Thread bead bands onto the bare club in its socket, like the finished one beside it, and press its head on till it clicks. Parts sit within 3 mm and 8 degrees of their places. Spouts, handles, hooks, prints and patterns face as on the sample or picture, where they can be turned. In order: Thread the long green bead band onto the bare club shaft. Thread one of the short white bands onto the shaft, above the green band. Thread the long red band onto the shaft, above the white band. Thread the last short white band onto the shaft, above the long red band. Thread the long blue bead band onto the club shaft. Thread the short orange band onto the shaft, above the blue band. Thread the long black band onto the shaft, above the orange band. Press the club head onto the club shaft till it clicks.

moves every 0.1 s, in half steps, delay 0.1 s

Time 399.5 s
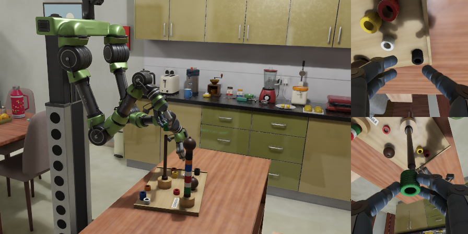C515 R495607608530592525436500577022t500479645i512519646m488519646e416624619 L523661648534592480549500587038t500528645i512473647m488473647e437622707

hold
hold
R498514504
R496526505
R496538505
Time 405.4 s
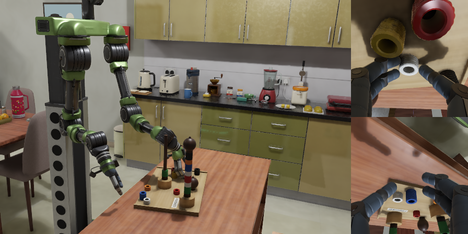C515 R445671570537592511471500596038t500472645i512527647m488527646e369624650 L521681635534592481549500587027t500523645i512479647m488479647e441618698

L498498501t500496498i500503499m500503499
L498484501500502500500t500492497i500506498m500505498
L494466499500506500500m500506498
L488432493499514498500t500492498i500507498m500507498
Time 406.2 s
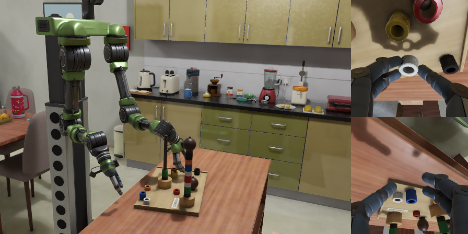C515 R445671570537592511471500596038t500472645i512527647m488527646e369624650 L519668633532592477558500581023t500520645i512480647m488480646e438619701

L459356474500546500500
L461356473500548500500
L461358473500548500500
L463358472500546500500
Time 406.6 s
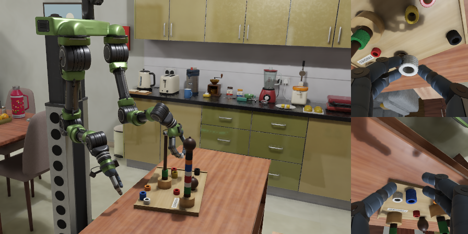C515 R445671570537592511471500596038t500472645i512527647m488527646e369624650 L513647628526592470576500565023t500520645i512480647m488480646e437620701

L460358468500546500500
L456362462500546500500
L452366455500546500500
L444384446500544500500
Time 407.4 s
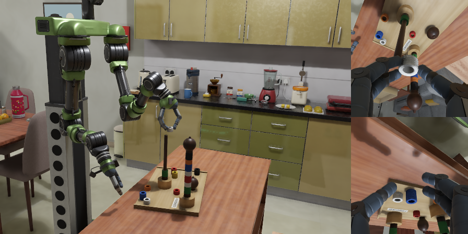C515 R445671570537592511471500596038t500472645i512527647m488527646e369624650 L498610614510592462597500524023t500520645i512480647m488480646e441613689

hold
hold
hold
hold
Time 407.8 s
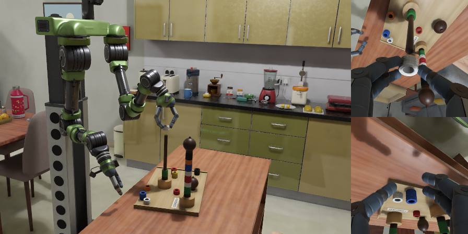C515 R445671570537592511471500596038t500472645i512527647m488527646e369624650 L495608610507592462598500518023t500520645i512480647m488480646e440612686

L498510501498500501500
L498524501
L498534504
L498538504
L498538504
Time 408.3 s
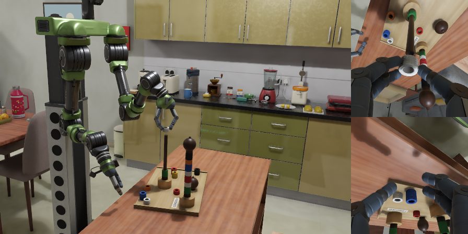C515 R445671570537592511471500596038t500472645i512527647m488527646e369624650 L495611610507592461598500518023t500520645i512480647m488480646e440613688

L499542503
L499560503
L499582503
L498604501t500493498i500508497
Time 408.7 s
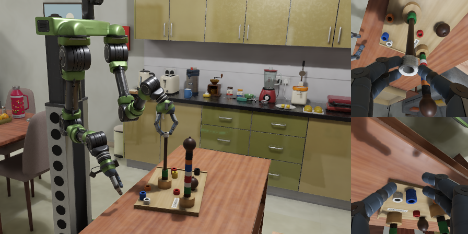C515 R445671570537592511471500596038t500472645i512527647m488527646e369624650 L495617610507592461598500518023t500520645i512480647m488480646e438615691

L498620504
L498630504
L498632504
L498630504
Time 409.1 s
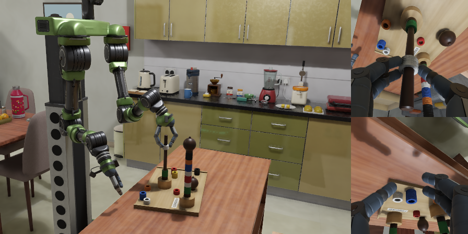C515 R445671570537592511471500596038t500472645i512527647m488527646e369624650 L495634610507592461598501518023t500520645i512480646m488481646e435619697

L498620504
L497596502
L497570502t500495499i500505499m500505499
L498540501t500498500i500502500m500502500
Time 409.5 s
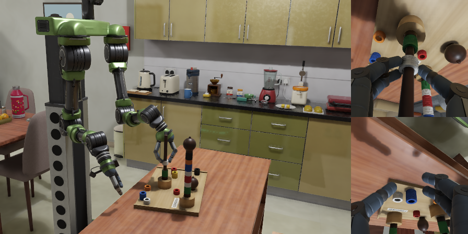C515 R445671570537592511471500596038t500472645i512527647m488527646e369624650 L495651610506592461598501518023t500520645i512480646m488481646e432621702

L499522503t500501500i500499500m500499500
L499508503t500502500i500498500m500498500
Lt500503500i500497500m500497500
Lt500504500i500496500m500496500
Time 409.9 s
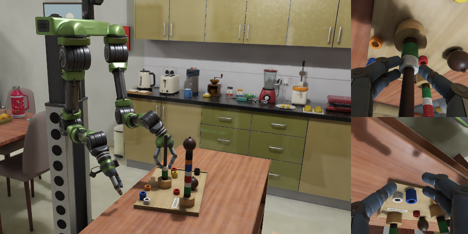C515 R445671570537592511471500596038t500472645i512527647m488527646e369624650 L495659610507592461598501518026t500522646i512479647m488479647e431622703

Lt500507500i500493500m500493500
Lm500494500
hold
Lm500498500
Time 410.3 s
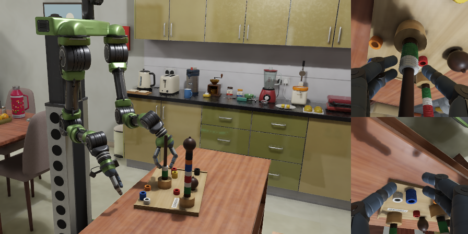C515 R445671570537592511471500596038t500472645i512527647m488527646e369624650 L495659610507592461598500518039t500529646i512473647m488473647e431622703

L498498504
L496494512
L493492526501502497500
L492496543501508497500
L495506558499514498500t500499500i500501500m500501500
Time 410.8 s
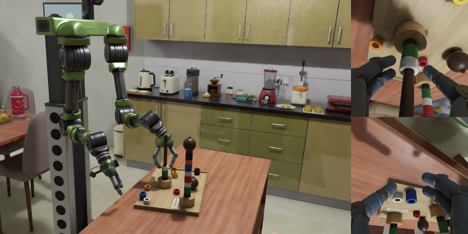C515 R445671570537592511471500596038t500472645i512527647m488527646e369624650 L495658611507592461598500518042t500530646i512471647m488471647e431622704

L509524577500522500500t500495499i500503499m500504499
L524538592500528500500t500499500i500501500m500501500
L541544607500532500500i500501500
L548544614500532500500t500501500
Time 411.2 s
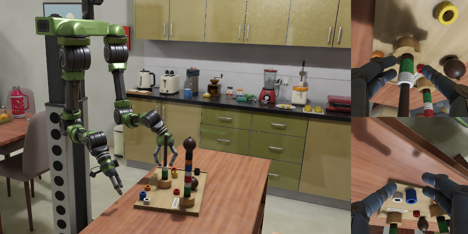C515 R445671570537592511471500596038t500472645i512527647m488527646e369624650 L495661621504592461600500508037t500527645i512473646m488473646e428625712

L552540617500532500500
L547536610500530500500
L539530589500524500500
L526524566501518497500
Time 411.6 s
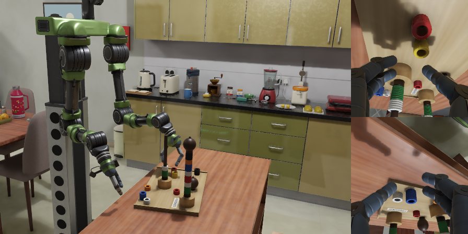C515 R446671570537592511471500596038t500472645i512527647m488527646e369624650 L503668638496592461600500491038t500528645i512473647m488473647e426627722

L513516539
L506508520
L501502509500502500500
hold
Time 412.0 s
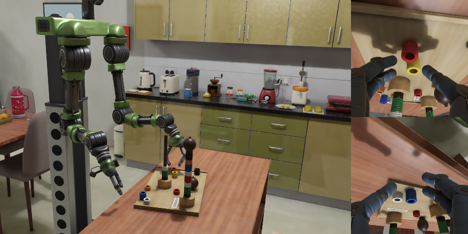C515 R445671570537592511471500596038t500472645i512527647m488527646e369624650 L506671647494592461599499484038t500528645i512473647m488473647e425628725

hold
hold
L499516498
L499532498
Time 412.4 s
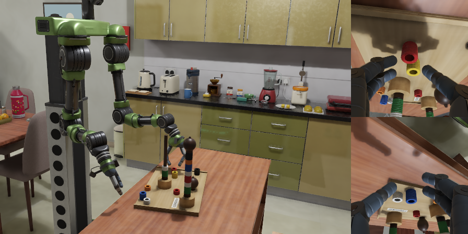C515 R445671570537592511471500596038t500472645i512527647m488527646e369624650 L506671647494592461599500483038t500528645i512473647m488473647e425628725

L499546498
L500546500t500496500i500504500m500505500
L500536500t500490500i500510500
L500522500t500496500i500505500m500506500
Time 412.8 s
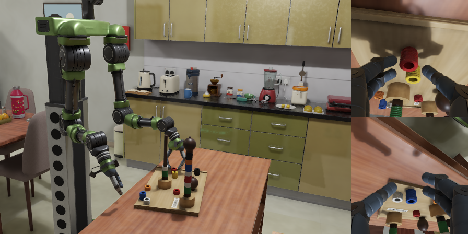C515 R445671570537592511471500596038t500472645i512527647m488527646e369624650 L506677647494592461599500483037t500527645i512474647m488474647e425628725

Lt500495500i500505500m500506500
L498504501t500501500i500500499m500505500
Lt500497499i500502499m500501499
L497498502t500493498i500504499m500503498
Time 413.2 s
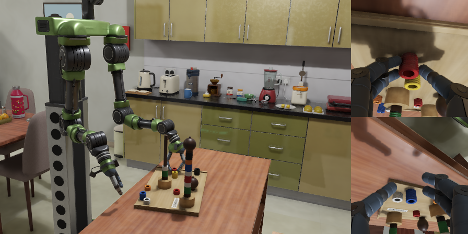C515 R445671570537592511471500596038t500472645i512527647m488527646e369624650 L507679646494592461599500483025t500522646i512479647m488480647e425628724

L497486502
L494466502i500505499
L486430500i500506499m500504499
L476398496m500505499
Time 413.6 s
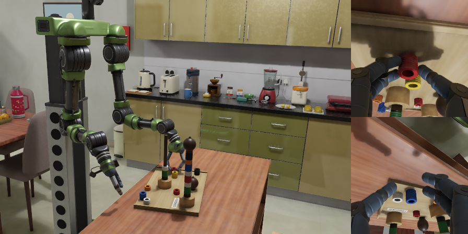C515 R446671570537592511471500596038t500472645i512527647m488527646e369624650 L506678647494592462599500483024t500520645i512479646m488479646e425628725

R498498501 L472374487
L470362476i500506498
L476356463t500494498
L480356454t500493498i500507498m500506499
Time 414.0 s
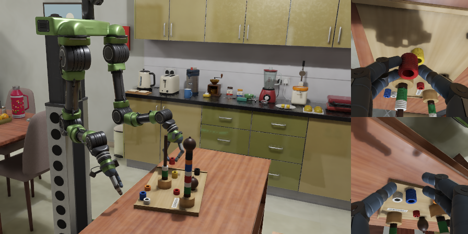C515 R445671570537592511471500596038t500472645i512527647m488527646e369624650 L503662645494592461599499483023t500520645i512480647m488480646e424628724

L484358446
L487358439i500506498m500505499
L488360434
L490362430
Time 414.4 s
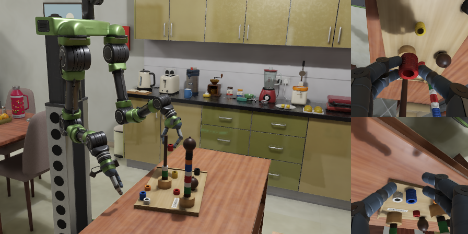C515 R446671570537592511471500596038t500472645i512527647m488527646e369624650 L500640637494592461599499483023t500520645i512480646m488480647e431626716

L492368424
L489372417
L484386413
L479402409
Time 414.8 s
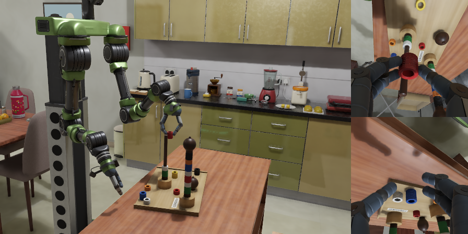C515 R446671570537592511471500596038t500472645i512527647m488527646e369624650 L499620626494592462599500483023t500520645i512480646m488480647e440620703

L476432418
L476458434
L482480461
hold
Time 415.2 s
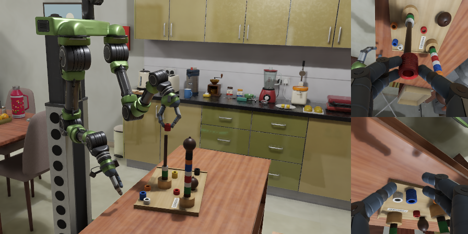C515 R446671570537592511471500596038t500472645i512527647m488527646e369624650 L496607613494592462599500483023t500520645i512480646m488480647e444612690

L495496496
hold
hold
hold
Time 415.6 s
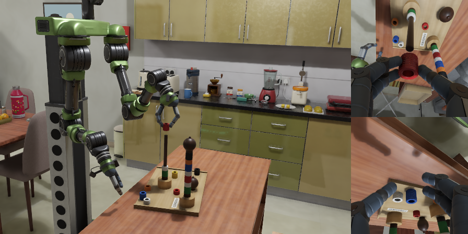C515 R446671570537592511471500596038t500472645i512527647m488527646e369624650 L495607610494592462599500483023t500520645i512480646m488480647e444611688

L498512504
L498524504
L499536506
L499540506
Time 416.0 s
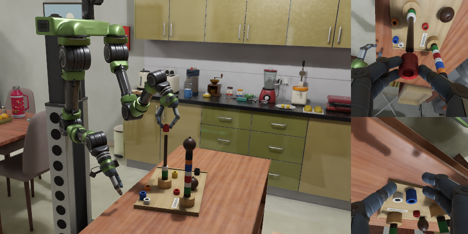C515 R445671570537592511471500596038t500472645i512527647m488527646e369624650 L495609610494592462599500483023t500520645i512480646m488480647e444612689

L498544504
L499550503
L497574502
L499598503
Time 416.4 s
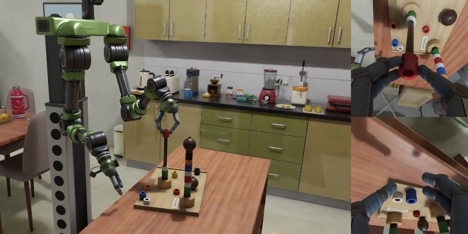C515 R446671570537592511471500596038t500472645i512527647m488527646e369624650 L495616610494592462599500483023t500520645i512480646m488480647e442614692

L498622504
L498634504
L498638504
L498630504
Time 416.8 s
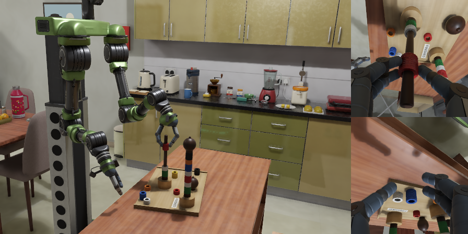C515 R445671570537592511471500596038t500472645i512527647m488527646e369624650 L495634610493592462599500483023t500520645i512480646m488480647e438619698

L498606504
L499578503t500495499m500504499
L498546501t500498500i500502500m500501500
L498524501t500501500i500499500m500499500
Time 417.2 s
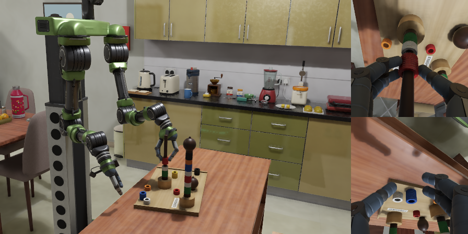C515 R446671570537592511471500596038t500472645i512527647m488527646e369624650 L495650610493592462599500483023t500521645i512480646m488480647e434621703

Lt500502500i500498500m500498500
L497502502500500500500t500503500i500497500m500497500
Lt500504500i500495500m500495500
Lt500507500i500493500m500493500
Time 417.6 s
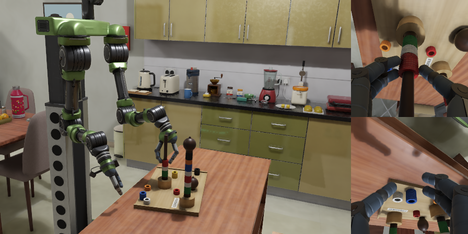C515 R445671570537592511471500596038t500472645i512527647m488527646e369624650 L495652610494592462599500483029t500524646i512478647m488477647e434622704

L499498503i500494500
hold
L500498504
L498492516500498500500
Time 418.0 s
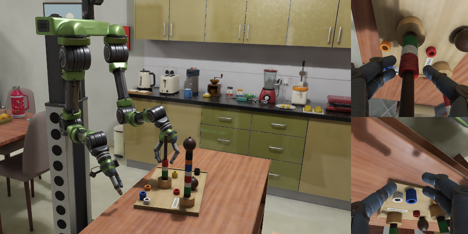C515 R446671570537592511471500596038t500472645i512527647m488527646e369624650 L495652610493592462599500483041t500530646i512471647m488471647e434622704

L493488530500496500500
L479486549498492501500
L461490561497488499500
L441496552496484500500
